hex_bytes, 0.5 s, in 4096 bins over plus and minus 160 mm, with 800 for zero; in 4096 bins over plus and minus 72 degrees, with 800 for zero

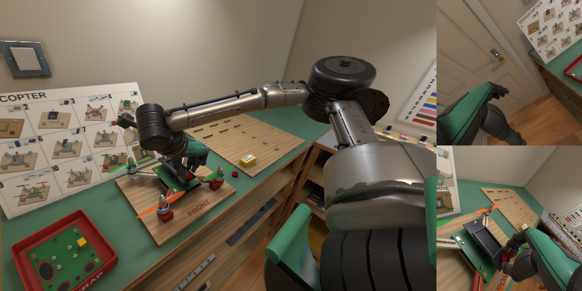R -53 330 389, 4 100 7, 47 -8 88, 20, tips 14 29 124, 23 65 125, 5 63 125, -11 43 56, -22 42 51. L -464 218 -37, -1 100 1, 71 1 -71, 96, tips 15 12 123, 21 -106 124, 4 -106 125, -13 -107 122, -28 -104 102. Base. Head -46 26. Camera 1303, 5 52 85, 99 -10 0

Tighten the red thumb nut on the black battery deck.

7F07FA80480688B19EB268147D080080D82B7FF81083E7FE8037E484E8007F283E800800800800800800000800800800800800800800800800800800800800800800800800800800800
